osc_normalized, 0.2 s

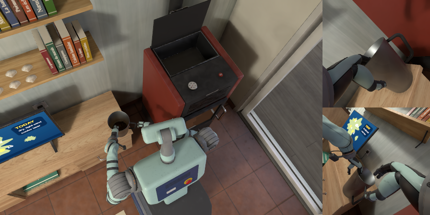R 399 -31 274, 29 27 -92, 75 53 39, 50, tips 12 8 104, 20 70 105, 5 71 105. L 504 116 123, 29 -15 -95, -84 44 -33, 38, tips 12 -17 104, 20 -69 105, 5 -64 105. Camera -91 245 1810, 33 -27 -90, -48 -87 8

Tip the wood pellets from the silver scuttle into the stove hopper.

[0.000, 0.000, 0.000, 0.000, 0.000, 0.000, -0.25, 0.000, 0.000, 0.000, 0.000, 0.000, 0.000, 0.000, 0.000, 0.000, -0.009, 0.004, 0.147, 0.008, 0.015, 0.001, -0.23, 0.000, 0.006, -0.001, 0.000, 0.023, 0.006, 0.000, 0.000, 0.000]
